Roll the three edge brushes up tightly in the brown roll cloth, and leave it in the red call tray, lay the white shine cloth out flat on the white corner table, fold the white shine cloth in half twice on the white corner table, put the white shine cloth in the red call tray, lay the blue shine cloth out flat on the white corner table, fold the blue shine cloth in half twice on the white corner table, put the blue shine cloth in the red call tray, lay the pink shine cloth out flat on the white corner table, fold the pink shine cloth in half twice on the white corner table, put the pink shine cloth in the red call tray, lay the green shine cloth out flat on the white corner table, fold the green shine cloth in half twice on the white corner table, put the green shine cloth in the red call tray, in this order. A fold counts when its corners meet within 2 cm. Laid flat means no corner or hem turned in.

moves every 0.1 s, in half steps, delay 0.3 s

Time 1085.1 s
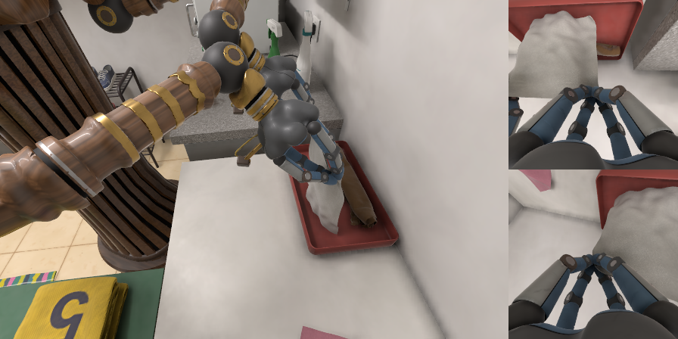C547 R538588326570565470555479581005t500490680i510500682m498515680r492502680e416546272 L533588376570571501446552566000t500506678i509497680m494491683r487503681e490516478

hold
hold
hold
hold
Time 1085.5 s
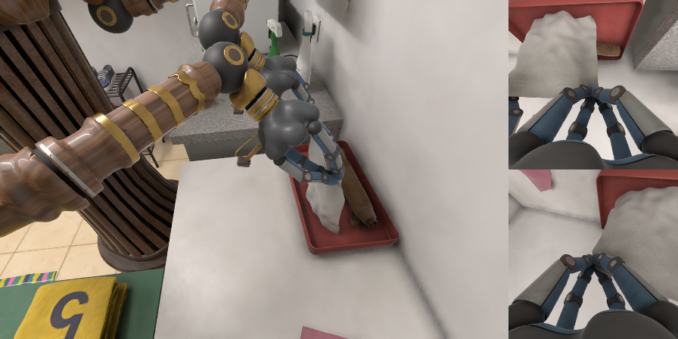C547 R538588325570565470555479581005t500490680i510500682m498515680r492502680e416546272 L533588376570571501446552566000t500506678i509497680m494491683r487503681e490516478

hold
hold
hold
hold
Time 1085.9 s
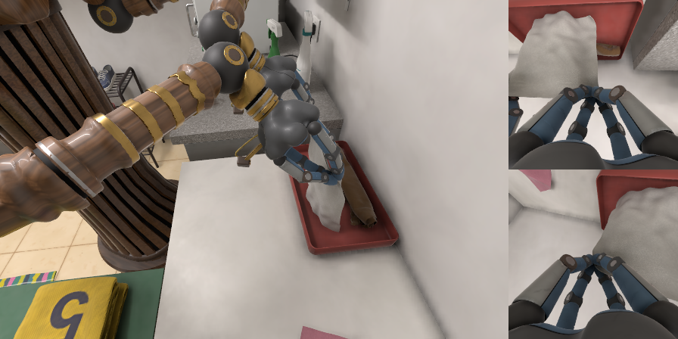C547 R538588325570565470555479581005t500490680i510500682m498515680r492502680e416546272 L533588376570571501446552566000t500506678i509497680m494491683r487503681e490516478

hold
hold
hold
hold
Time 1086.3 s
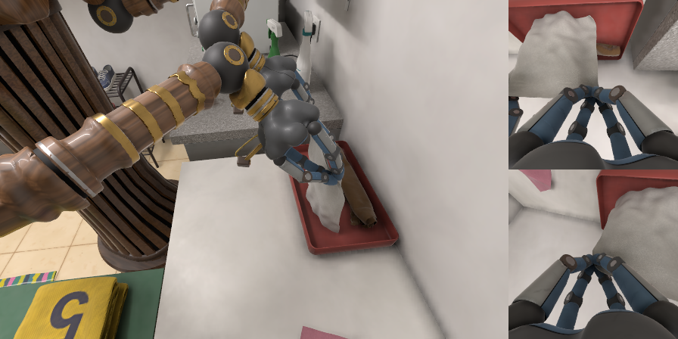C547 R538588325570565470555479581005t500490680i510500682m498515680r492502680e416546272 L533588376570571501446552566000t500506678i509497681m494491683r486503681e490516478

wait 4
R490502501e498500498 L488504501
R480508500e491502493 L480510500
R472514496 L472516498
R468518497 L468518499500498500500e503508484
R468522497 L466520497
R468524497 L466522497
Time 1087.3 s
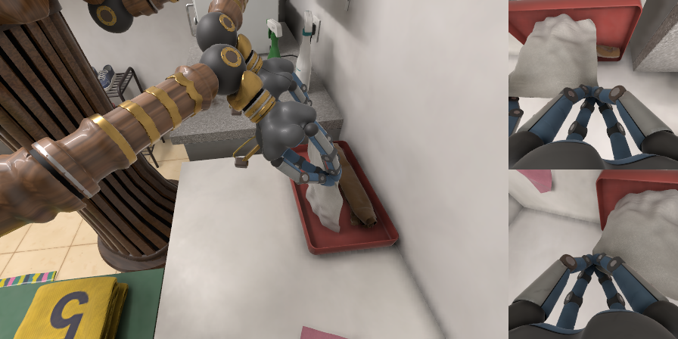C547 R535589325570565470555479581005t500490680i510500682m498515680r492502680e414547270 L530589376570571501446552566000t500506678i509496680m494491683r486502681e490517477

R466524499 L466524499502500502500
R466524499 L466526499
R466528499 L464528499
R464532499e481518489 L464530499e505520484
